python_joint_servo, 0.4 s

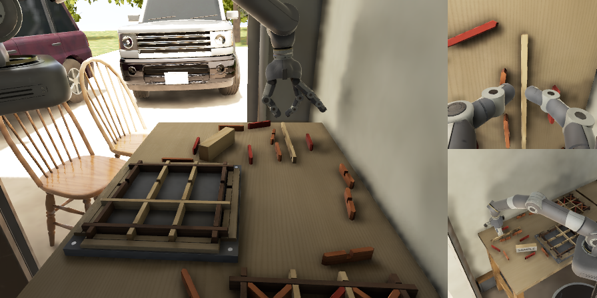R joints 2 64 -15 61 -4 61 10, 776 -132 90, 6 -6 -100, 74 -67 8, 13, tips 0 -22 175, 30 119 162, 0 14 176, -30 121 159. Torso joints 880. Base. Camera 92 -755 396, 51 74 -44, 82 -58 -3
arm.servo_j([0.034, 1.116, -0.254, 1.070, -0.064, 1.069, 0.176])
arm.gripper.move(0.013)
arm.move_thumb(0.000, -0.022, 0.175)
arm.move_index(0.030, 0.119, 0.162)
arm.move_middle(0.000, 0.014, 0.176)
arm.move_ring(-0.030, 0.121, 0.159)
torso.move(0.880)
base.move(0.000, 0.000, 0.000)

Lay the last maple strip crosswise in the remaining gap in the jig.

arm.servo_j([0.045, 1.185, -0.239, 0.985, -0.073, 1.081, 0.139])
arm.gripper.move(0.018)
arm.move_thumb(0.000, -0.022, 0.176)
arm.move_index(0.030, 0.124, 0.158)
arm.move_middle(0.000, 0.020, 0.178)
arm.move_ring(-0.030, 0.125, 0.157)
